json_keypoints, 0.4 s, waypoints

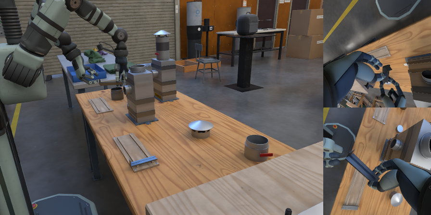R 429 -137 255, -34 -56 -76, 37 66 -65, 20, tips 12 22 104, 20 54 105, 5 55 105, -8 36 47. L 335 -107 283, 84 15 -52, 36 57 74, 18, tips 13 -24 105, 20 -54 106, 6 -54 105, -8 -34 55. Base. Camera 167 -1201 521, 38 86 -34, 91 -42 -4
{"right": {"points": [468.9, -69.3, 345.7, 421.0, -149.9, 268.2, 436.1, -123.5, 241.8], "thumb": [12.4, 21.9, 104.4], "index": [20.1, 54.4, 105.4], "middle": [4.7, 55.2, 105.1], "ring": [-8.3, 35.7, 46.8]}, "left": {"points": [234.4, -125.1, 345.7, 341.9, -96.0, 297.1, 328.4, -117.7, 269.0], "thumb": [12.6, -23.8, 104.9], "index": [19.8, -54.4, 105.8], "middle": [5.7, -54.4, 105.4], "ring": [-8.2, -33.7, 55.2]}, "base": [0.0, 0.0, 0.000]}

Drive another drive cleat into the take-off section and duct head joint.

{"right": {"points": [472.4, -60.6, 349.8, 423.9, -136.9, 269.9, 433.8, -120.5, 252.5], "thumb": [14.8, 42.1, 97.5], "index": [18.5, 43.0, 101.5], "middle": [4.5, 46.8, 102.1], "ring": [-8.3, 35.7, 46.7]}, "left": {"points": [234.2, -126.6, 346.7, 341.7, -97.1, 298.2, 328.2, -118.6, 270.1], "thumb": [12.7, -24.6, 104.9], "index": [19.8, -54.5, 105.8], "ring": [-8.2, -33.8, 55.0]}, "base": [0.0, -0.1, 0.000]}
